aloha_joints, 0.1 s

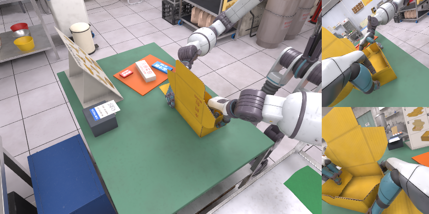R joints 11 39 -18 107 65 -36 33, 591 -159 25, 5 79 -61, 100 -6 1, 119, tips 20 -25 145, 31 142 146, 7 138 151. L joints 69 43 -79 100 92 -51 -43, 592 38 58, 1 -5 -100, -2 100 -5, 7, tips 22 -39 152, 24 -78 154, 9 -55 88. Torso joints 553. Base. Camera 1068 398 731, -35 -60 -72, -86 52 -1
[1.211, 0.746, -1.379, 1.747, 1.600, -0.897, -0.753, 0.06, 0.022, -0.039, 0.152, 0.024, -0.078, 0.154, 0.009, -0.055, 0.088, 0.189, 0.688, -0.316, 1.876, 1.138, -0.630, 0.573, 1.00, 0.020, -0.025, 0.145, 0.031, 0.142, 0.146, 0.007, 0.138, 0.151, 0.553, 0.000, 0.000, 0.000]

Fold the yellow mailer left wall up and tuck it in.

[1.239, 0.721, -1.416, 1.734, 1.532, -0.944, -0.690, 0.00, 0.022, -0.044, 0.151, 0.024, -0.072, 0.153, 0.009, -0.054, 0.087, 0.195, 0.687, -0.316, 1.876, 1.133, -0.637, 0.579, 1.00, 0.019, -0.025, 0.145, 0.031, 0.140, 0.147, 0.007, 0.135, 0.151, 0.552, 0.000, 0.000, 0.000]
